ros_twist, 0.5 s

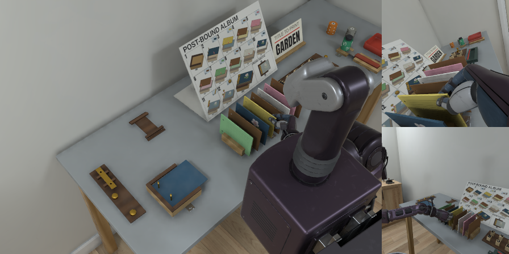R 437 -333 910, 90 16 -41, 18 -98 0, 0, tips 13 33 104, 17 44 105, 4 44 104, -10 44 103, -24 41 92. Base. Camera -155 359 1895, 55 -34 -77, -53 -85 0

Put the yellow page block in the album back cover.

twist: {linear: {x: -0.002, y: -0.001, z: 0.161}, angular: {x: 0.02, y: -0.02, z: 0.06}}
gripper: {position: 0.000}
thumb: {thumb_x: 0.000, thumb_y: 0.000, thumb_z: 0.000}
index: {index_x: 0.000, index_y: 0.000, index_z: 0.000}
middle: {middle_x: 0.000, middle_y: 0.000, middle_z: 0.000}
ring: {ring_x: 0.000, ring_y: 0.000, ring_z: 0.000}
little: {little_x: 0.000, little_y: 0.000, little_z: 0.000}
cmd_vel: {linear: {x: 0.000, y: 0.000}, angular: {z: 0.000}}
